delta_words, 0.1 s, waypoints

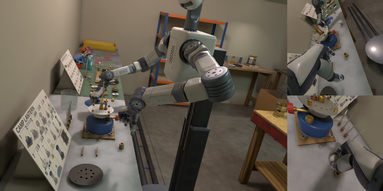R -196 661 1509, 14 98 -10, -57 0 -82, 10, tips 15 30 124, 15 67 126, 6 44 70, -10 40 63, -21 39 56. L 12 546 1063, 0 100 0, 39 0 -92, 50, tips 15 -2 125, 15 -92 125, 6 -44 74, -10 -40 66, -22 -39 59. Base. Camera 1538, 5 33 94, 99 -15 0

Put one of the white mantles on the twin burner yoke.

R right 10 up 70 near 50 cw 5 close 10t500506498i501494499m500500497r500500499l500501498 L right 0 open 1t500501500i500499500m500500500r500500500l500500499 B500500500
